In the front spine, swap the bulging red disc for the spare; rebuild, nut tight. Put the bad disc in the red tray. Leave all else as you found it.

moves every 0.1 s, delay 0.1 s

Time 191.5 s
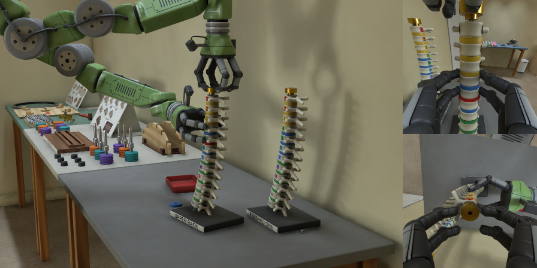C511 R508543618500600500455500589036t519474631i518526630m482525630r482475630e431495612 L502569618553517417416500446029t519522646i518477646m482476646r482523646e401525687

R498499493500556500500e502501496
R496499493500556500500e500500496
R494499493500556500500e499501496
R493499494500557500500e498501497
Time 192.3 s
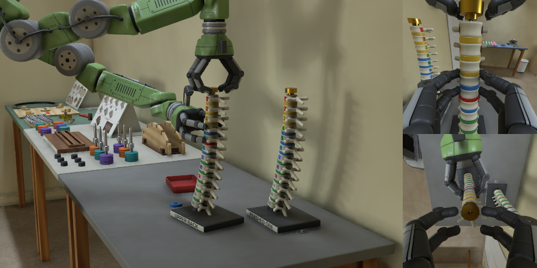C511 R505543612500600500595500533036t519474631i518526630m482525630r482475630e429496609 L502569618553517417416500446029t519522646i518477646m482476646r482523646e401524687

R490499502500557500500e495502501
R491499504500556500500e496503501
R492499506500556500500e496501502
R493499507500557500500e497500503
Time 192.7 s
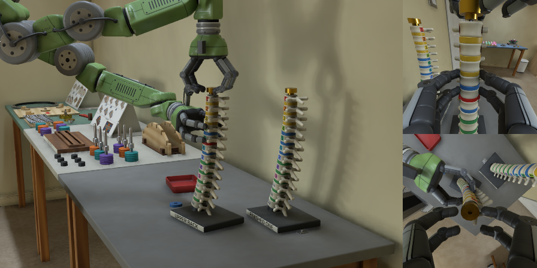C511 R501543612500600500587500450036t519474631i518526630m482525630r482475630e425497610 L502569618553517417416500446029t519522646i518477646m482476646r482523646e401524687

R494499508500557500500e498500503
R495499508500552500500e499499503
R497499505500533500500
R498499502500512500500
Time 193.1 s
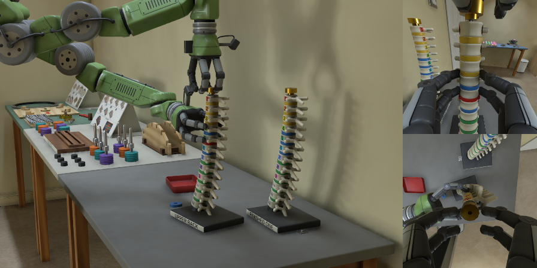C511 R499543615500600500521500402036t519474631i518526630m482525630r482475630e423497611 L502569618553517417416500446029t519522646i518477646m482476646r482523646e401524687

hold
hold
R499499501500500500500t500503499i500497500m500498500r500502500
Rt500505499i500495500m500495500r500504500
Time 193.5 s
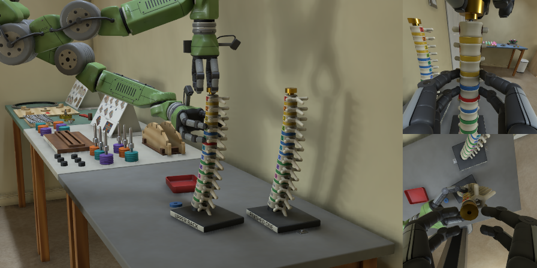C511 R499543615500600500511500401036t519474631i518526630m482525630r482475630e423496611 L502569618553517417416500446029t519522646i518477646m482476646r482523646e401524687

Rt500505500r500504501
Ri500495500m500495500r500504500
R498499501t500502500i500495500m500495500r500505500
Rt500497500i500495500r500505500
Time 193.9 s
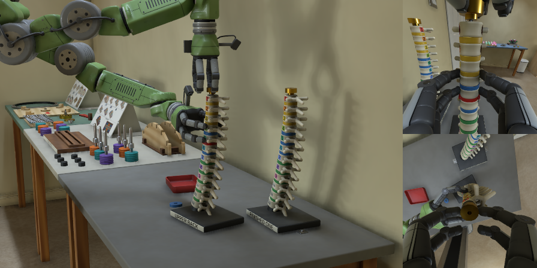C511 R499543615500600500511500401026t519479631i518521631m482520630r482479630e423496611 L502569618553517417416500446029t519522646i518477646m482476646r482523646e401524687

Rt500500499i500497499m500498499r500503499
R498500501500496500500t500503498i500494496m500495497r500505497
R499500498500476500500t500506497i500490494m500492495r500507495
R501499495500455500500m500493497
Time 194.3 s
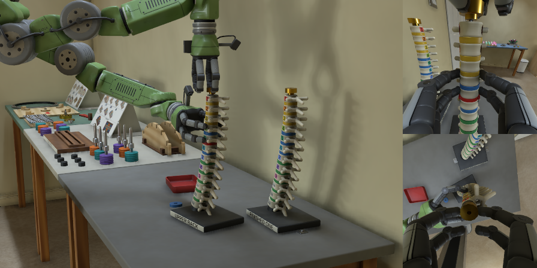C511 R499543615500600500518500402024t519479630i518519630m482515628r482485629e423496611 L502569618553517417416500446029t519522646i518477646m482476646r482523646e401524687

R503498494500445500500t500507498i500488496m500494498r500506498e508510497
R504498495500443500500m500496500r500504500e510512497 Le500501500
R505498496500443499500e509506498
R506499498500443499500e509500498
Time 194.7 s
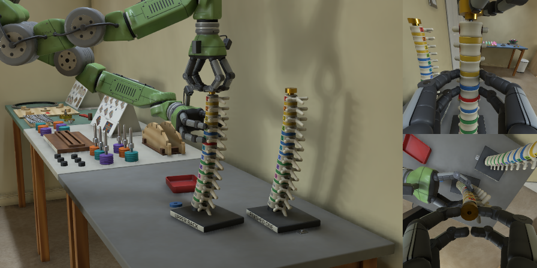C511 R501543612500600500584500445023t519480630i518519630m482508626r482491626e426501610 L502569618553517417416500446029t519522646i518477646m482476646r482523646e401524688

R506499499500443500500i500490496m500501501r500499501
R506499501500444500500t500504499i500492497m500503502r500497502
R506499503500443500500t500503499i500493497m500505502r500496502e510501501 Le502498500
R506499505499442499500t500502499i500495498m500505502r500495502e509499502 Le502497500
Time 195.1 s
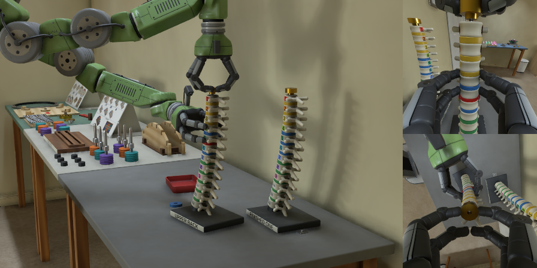C511 R505543612500600501596500527023t519480630i518519631m482509627r482490627e430501609 L502569618553517417416500446029t519522646i518477646m482476646r482523646e401525688

R505499506499443499500m500504502r500496502
R503499507500443500500t499502499i500496498m500503501r500497501e507501503
R502499508500443500500e506501503 Le502498500
R500500509500443499500t500503498i500493497m500499499r500501499e504501504
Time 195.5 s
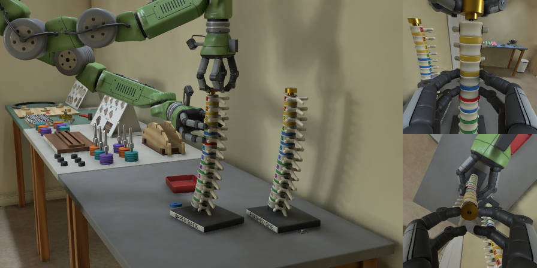C511 R508543614499600500542500591024t518480630i518520631m482514629r482486629e433501610 L502569618553517417416500446029t519522646i518477646m482476646r482523646e401524687

R498499509500443499500t500505498i500490496m500495498r500504498e502500504
R497499509500443500500t500507497i500487495m500493497r500507497e501500504
R495499508500443500500m500494497e500499504
R494499507500443499500t500508497i500487494m500495498r500505498e497499503
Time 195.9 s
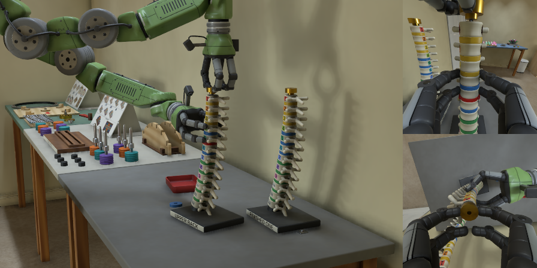C511 R508543618500600500459499591023t518480630i518519631m482509627r482490627e433501612 L502569618553517417416500446029t519522646i518477646m482476646r482523646e401524687

R492499506500443499500t500507497i500489495m500499500r500501500e496500503
R491499505500443500500t500505498i500491497m500502502r500498502e495501502
R491499503500444500500t500504498i500493497m500504502r500496502e495500501 Le501502501
R490499502500444500500t500504499i500493498m500505502r500496502e494500501
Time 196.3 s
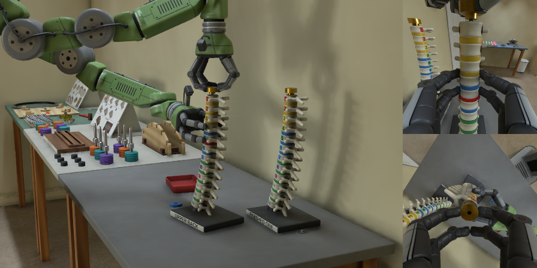C511 R505543620500600500404500528023t518480630i518519631m482508627r482492627e431501613 L502569618553517417416500446029t519522646i518477646m482476646r482523646e401523687

R490499500500443500500t500503499i500494498m500504502r500496502e494502500
R490499498500443500500i500495498e496506499
R491500497500443500500t500503499m500502501r500497501
R492500496500447500500m500502501
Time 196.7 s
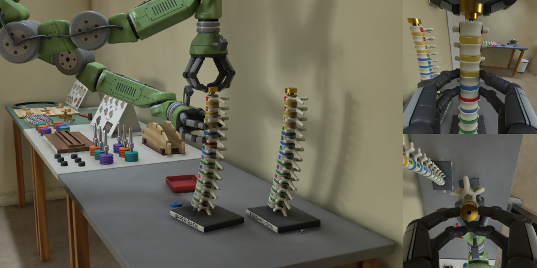C511 R501543619500600500416500446023t518480631i518519631m482512629r482487629e428503613 L502569618553517417416500446029t519522646i518477646m482476646r482523646e401524687

R495499497500467500500i499496499
R498500500500488500500i499495498
Rt500505498i499492497m500498499r500503499
R498499501t500506498i499490496m500496498r500505498
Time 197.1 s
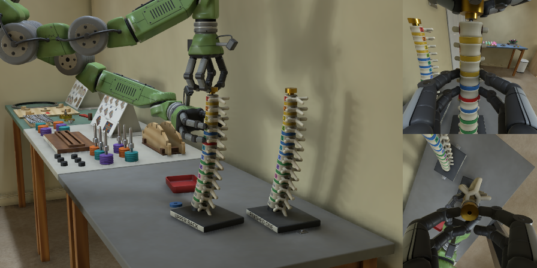C511 R500543618500600500444500417024t518480631i518520631m482514630r482486630e427506612 L502569618553517417416500446029t519522646i518477646m482476646r482523646e401524687

Rt500506497i499488495m500495497r500506497
Ri499490496r500503498
Rt500504498i499493497m500499500r500501500
Rt500501499i500498499m500501501r500498501
R499499501500504500500t500499500i500501500m500503501
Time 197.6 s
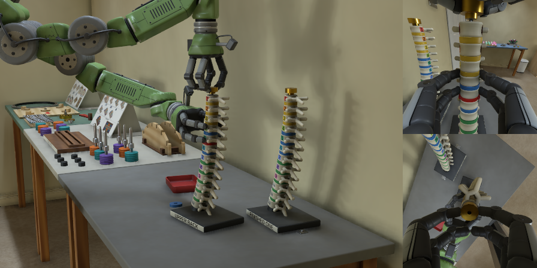C511 R500543618500600500444500417023t518480631i518519631m482509627r482491627e427506612 L502569618553517417416500446029t519522646i518477646m482476646r482523646e401524687

R501499503500524500500t500499500i500501500m500503501r500497501
R504499505500545500500t500498500i500502500m500504501r500497501
R506499505500555500500t500498500i500502500m500504500r500496500
R506499504500557500500t500495500i500505500m500508501r500492501
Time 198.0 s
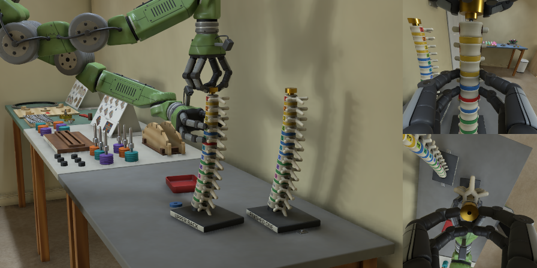C511 R501543619500600500419500442027t518478631i518521631m482512629r482488628e428503613 L502569618553517417416500446029t519522646i518477646m482476646r482523646e401524687

R506499502500557500500t500495500i500507499m500511501r500488501
R507498501500557499500t500497499i500504499m500510501
R507498499500557499500t501500500i500501499r500493501e507489500
R506499496500557500500m500503501e508494499
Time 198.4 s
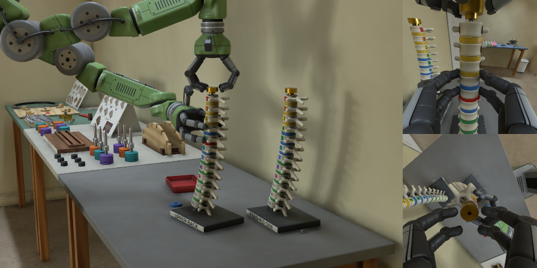C511 R505543620500600500403500524038t518473631i518527631m482522630r482478630e429497613 L502569618553517417416500446029t519522646i518477646m482476646r482523646e401524687

R504499495500557500500t500501500i500499500e507497498 Li501522492m501523491r501479493
R503499494500557500500i500499500e506498497
R501499493500557500500e505499497
R500499492500557500500e504499496
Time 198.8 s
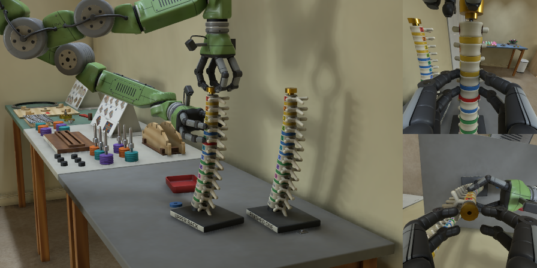C511 R508543618500600500456500590036t518474630i518526630m482525631r482475630e431495612 L502569618553517417416500446029t519522646i518477646m482476646r482523646e401524687

R498499492500558500500e502500496 Li501522492m501523491r501479493
R496499493500558500500e500501497 Li501522492m501523491r501479493
R494499493500557500500e499503497 Li501522492m501523491r501479492
R493499494500557500500e498502497 Li501522492m501523491r501479492
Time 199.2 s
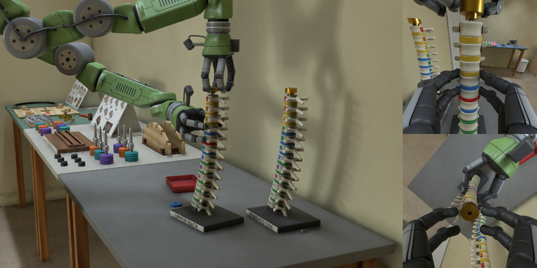C511 R508543614500600500540500592036t518474630i518526630m482526631r482475630e431495611 L502569618553517417416500446029t519522646i518477646m482476646r482523646e401524687

R492499496500557500500e496501498 Li501522492m501523491r501479492
R491499497500557500500e496503499 Li501522492m501523491r501479493
R490499499500558500500e495503499 Li501522492m501523491r501479493
R489499501500558500500e494502500 Li501522492m501523491r501479493
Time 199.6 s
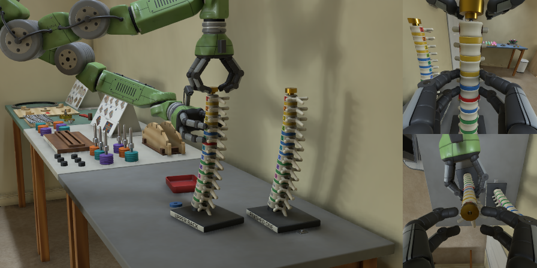C511 R505543612500600500596500530036t518474630i518526630m482526631r482475630e429496609 L502569618553517417416500446029t519522646i518477646m482476646r482523646e401524687

R490499503500557501500e495502501 Li501522492m501523491r501479492
R491499504500553500500e496501501 Li501522492m501523491r501479492
R494499503500533500500e498501501 Li501522491m501523491r501479492
R497499502500512500500e501500500 Li501522492m501523491r501479493
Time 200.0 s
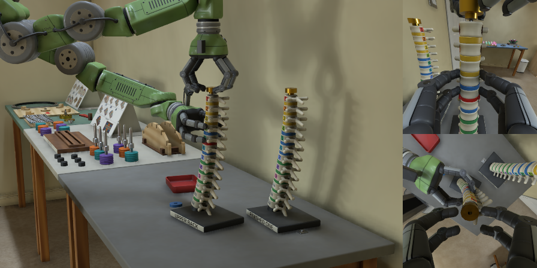C511 R501543612500600500586500448036t518474630i518526630m482526631r482475630e425497610 L502569618553517417416500446029t519522646i518477646m482476646r482523646e401523687

Li501522492m501523491r501479493
R498499500500500500500 Li501521492m501523491r501479492
R498499500 Li501521492m501523491r501479492
Li501521492m501523491r501479492
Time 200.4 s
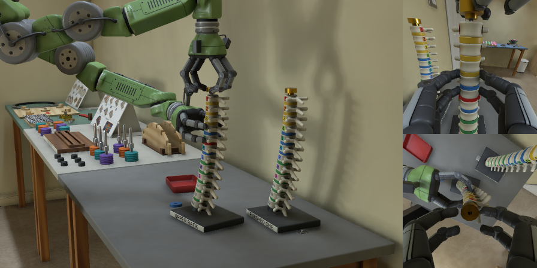C511 R501543612500600500579500439036t518474630i518526630m482526631r482475630e425497610 L502569618553517417416500446029t519522646i518477646m482476646r482523646e401523687

Li501522492m501523491r501479492
Rt500506500i500495500m500494500r500505500 Li501522492m501523491r501479492
Rt500511500i500489500m500489500r500511500 Li501521492m501523491r501479492
R499500501t500501500i500498499m500498499r500502500 Li501521492m501523491r501479492
Rt500501499i500496498m500496498r500503498 Li501522492m501523491r501479492
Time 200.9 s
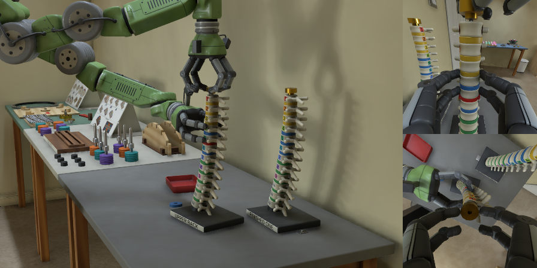C511 R501543612500600500579500439026t518480630i518522631m482521631r482479630e425497610 L502569618553517417416500446029t519522646i518477646m482476646r482523646e401523687

Rt500503497i500493496m500495496r500505497 Li501522492m501523491r501479492
Rt500505497i500491496m500493496r500507496 Li501522492m501523491r501479492
Rt500507497i500490496m500492497r500508497 Li501521492m501523491r501479492
Rt500507498 Li501521492m501523491r501479492
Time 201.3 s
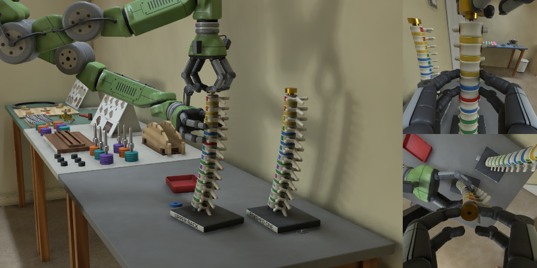C511 R501543612500600500579500439023t518480629i518519629m482515627r482485628e425497610 L502569618553517417416500446029t519522646i518477646m482476646r482523646e401523687

R500498500500487500500i500490497m500496500r500504500 Li501521492m501523491r501479492
R503498498500465500500t500507497 Li501522492m501523491r501479492
R505499498500450500500i500489496 Li501522492m501523491r501479492
R507499500500445500500 Li501522492m501523491r501479492
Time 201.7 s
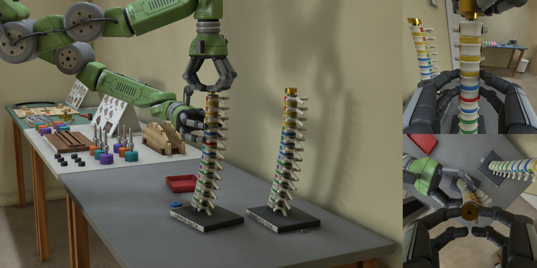C511 R502543612500600500592500460023t518481630i518519630m482509626r482490626e426498609 L502569618553517417416500446029t519522646i518477646m482476646r482523646e401523687

R507499501500444500500e513509501 Li501521492m501523491r501479492
R506499503500444499500e510507501 Li501521492m501523491r501479492
R506499505500444499500 Li501522492m501523491r501479492
R505499506500444500500 Lt499486495i501521492m501523491r501479492
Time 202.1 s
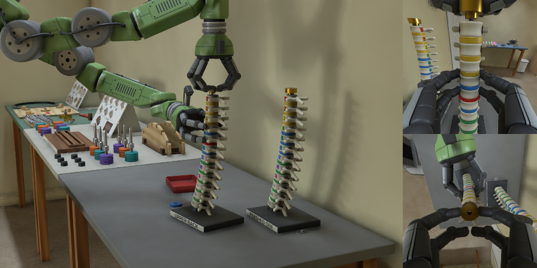C511 R506543612500600500591500542022t518481630i518519630m482509626r482490626e431501610 L502569618553517417416500446029t519522646i518477646m482476646r482523646e401524687

R503499507500444500500e507499503 Li501522492m501523491r501479492
R502499508500444499500e504498503 Li501522492m501523491r501479492
R500499509500444499500e503500504 Li501521492m501523491r501479492
R499498509500444499500e502501504 Li501521492m501523491r501479492
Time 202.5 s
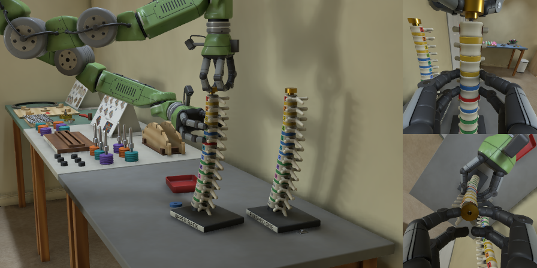C511 R508543615500600500529500596022t518481630i518519630m482509626r482490626e433501611 L502569618553517417416500446029t518522646i518477646m482476646r482523646e401524687

R497499509500444500500e502502504 Li501521492m501523491r501479492
R495499508499445500500e499501504 Li501521492m501523491r501479492
R494499507500445499500e497499504 Li501521492m501523491r501479492
R492499507500444500500e496499503 Li501521492m501523491r501479492
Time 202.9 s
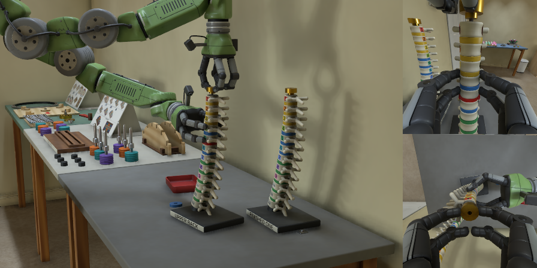C511 R508543618500600500448500586022t518481630i518519630m482509626r482490626e433501613 L502568618553517417416500446029t518522646i518477646m482476646r482523646e401524687

R491499505500444500500e495500502 Li501521492m501523491r501479492
R491499503500444500500e494501501 Li501521492m501523491r501479492
R490499502500444500500e493501501 Li501521492m501523491r501479492
R490499500500444500500e493499500 Li501521492m501523491r501479492e502503500
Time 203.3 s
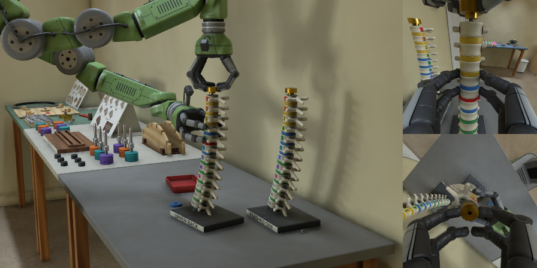C511 R505543620500600500402500518022t518481630i518519630m482509626r482490626e430501613 L502568618553517417416500446029t518522646i518477646m482476646r482523646e401523687

R491499499500447500500e495502499 Li501521492m501523491r501479492
R492499498500453500500
R494498498500467500500
R497497500500485500500
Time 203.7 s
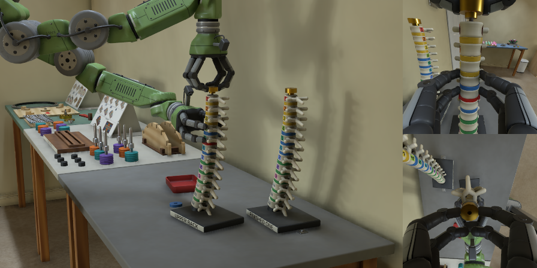C511 R501543619500600500418500443022t518481630i518519630m482509626r482490626e427503613 L502568618553517417416500446029t518522646i518477646m482476646r482523646e401524687

R498496501
R498494501
R498493501
R498493500
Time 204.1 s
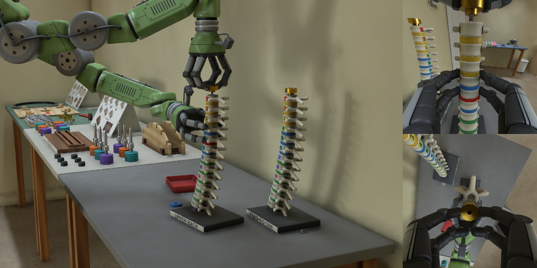C511 R501542619500600500426500432022t518481630i518519630m482509626r482490626e427503613 L502569618553517417416500446029t518522646i518477646m482476646r482523646e401524687

R499493500
R499494501t501507498i500489494
hold
R498498501
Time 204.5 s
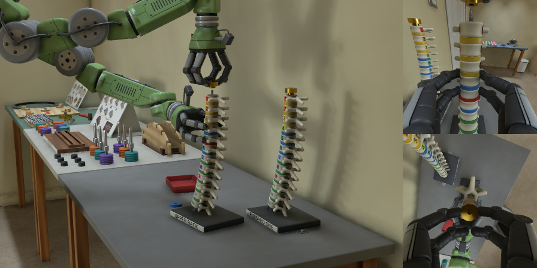C511 R501539619500600500426500433022t518481630i518519630m482509626r482490626e427501613 L502569618553517417416500446029t518522646i518477646m482476646r482523646e401524687

hold
hold
hold
R492499498501504496500
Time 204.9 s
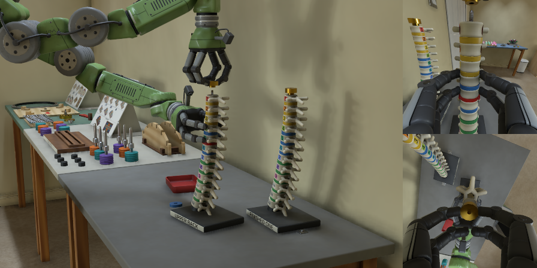C511 R501539619500600500426500433023t519480631i518519630m482509626r482490626e427500613 L502569618553517417416500446029t518522646i518477646m482476646r482523646e401524687

R486499492501510492500
R483499479502518489500
R484500466503525489500
R494503452503529494500
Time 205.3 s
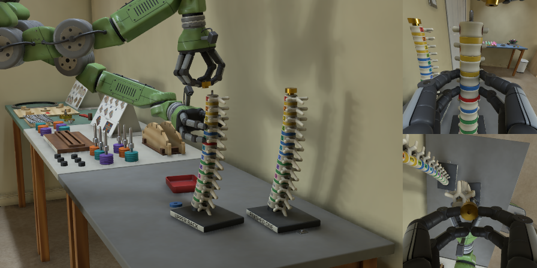C511 R496539612513599502415512449023t519480631i518519630m482509626r482490626e419507610 L502569618553517417416500446029t518522646i518477646m482476646r482523646e401524687

R506505442504529500500
R512506438504529503500
R512506437504529503500
R511507437504530503500 L498497501
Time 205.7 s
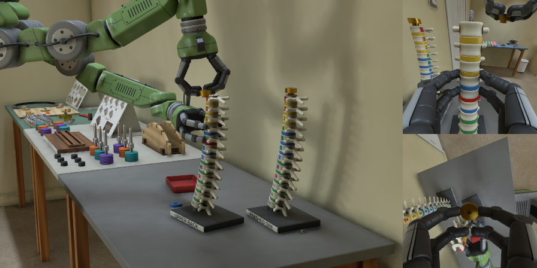C511 R499542587513599501401514492023t519480631i518519630m482509626r482490626e418508600 L502569618553517417416500446029t518522646i518477646m482476646r482523646e401524687

R510510438504532503500 L499494500499500499500
R509518443504537503500 L499490500
R506527452504541503500 L499484500498500499500
R500539470505543504500 L499482500498500499500
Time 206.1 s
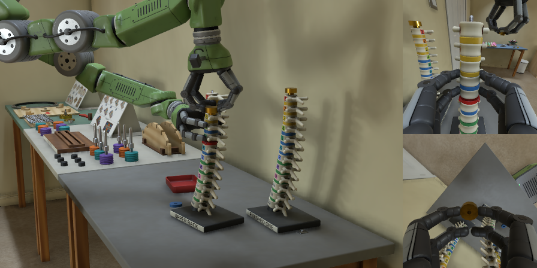C511 R504549561509600503410507543023t519480631i518519630m482509626r482490626e426503587 L503566618553516417416500446029t518522646i518477646m482476646r482523646e400524688

R494549490504543505500 L499481499498500498500
R490554511503540505500 L499480500497500498500
R488555526503535504500e493528512 L499480500497500498500
R486554535502531504500 L499480500498500498500
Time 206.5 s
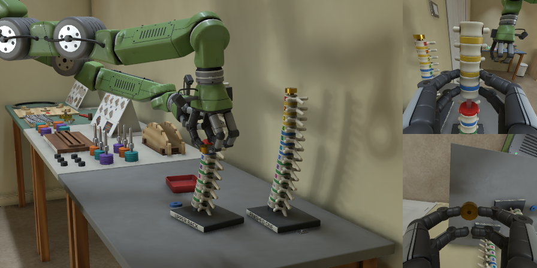C511 R502571558503600506452497587023t519480631i518519630m482509626r482490626e428506583 L503559617554512417416500446029t518522646i518477646m482476646r482523646e398524688

R485552538502528504500t499508496i501490496 L498481500498500498500
R484551538503527504500 L498480500497500498500
R484551537503527504500 L499481500497500499500e502495500
R484550537502531504500 L499480500497501499500e502494500
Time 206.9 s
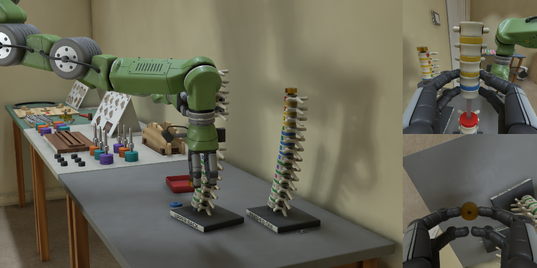C511 R496595574500600509493491599022t518481631i518519630m482509626r482490626e423518590 L503551617554508416416500446029t518522646i518477646m482476646r482523646e397524688

R483548535501535503500 L498481501498500498500
R482541529499540503500 L498482501498500498500
R483531522497544502500 L498481501497500498500
R484521514496544502500 L498481501
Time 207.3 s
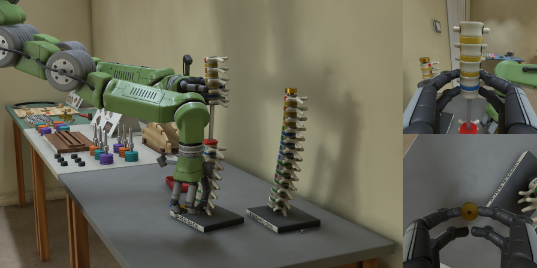C511 R489615588499600509548493587022t518481631i518519630m482509626r482490626e418526596 L503543617554505416416500446029t518522646i518477646m482476646r482523646e396523688

R486514508496542502500 L498481501498500499500
R489509505496536501500 L498482501498500499500
R490509503496529501500 L498484501
R493514502497519501500e500502502 L499486501501500500500e501491500
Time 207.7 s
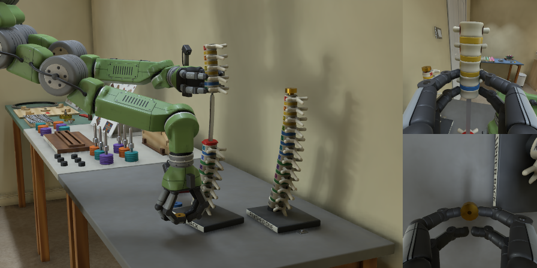C511 R484621591500600502588499547022t518481631i518519630m482509626r482490626e413529600 L503536617554502416416500446029t518522646i518477646m482476646r482523646e395522689

R496520502499509500500e505508501 L499488500502500501500e502490500
R499518501 L499492500502500501500e502492500
R499512500500501500500 L499495500502500501500
R499504500 L498495501
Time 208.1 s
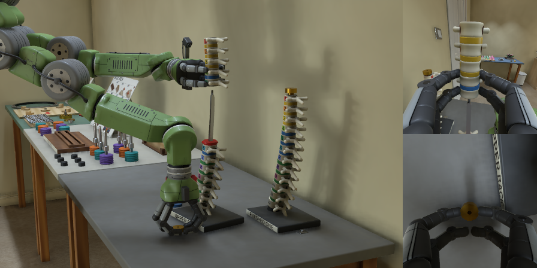C511 R483629591500600501594500535022t518481631i518519630m482509626r482491626e414531601 L503532617554505416416500446029t518522646i518477646m482476646r482523646e395519689

hold
hold
hold
hold
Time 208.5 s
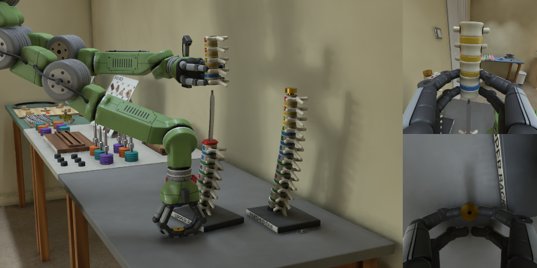C511 R483630591500600500594500534022t518481631i518519630m482509626r482490626e414532601 L503531617554505416416500446029t518522646i518477646m482476646r482523646e395518689

hold
R500499500
hold
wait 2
Rt500504498i500494498 L500498502
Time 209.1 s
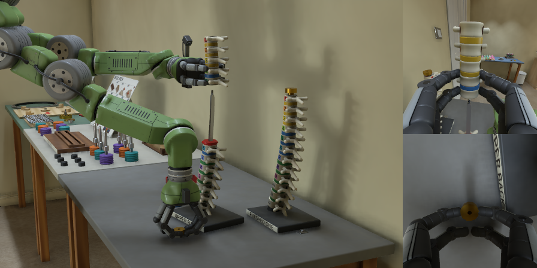C511 R483630591500600500594500534022t518481631i518519630m482509626r482490626e415531601 L503532617554505416416500446029t518522646i518477646m482476646r482523646e395518689

Rt500499500i500499500 L502498504
Ri500501500m500501500r500499500 L506498508
R499498500t500498500i500501500m500502500r500498500 L510497512501500501500
R499491500i500502499m500503500r500497500 L514496515t501486495i499521492m499523491r499479492
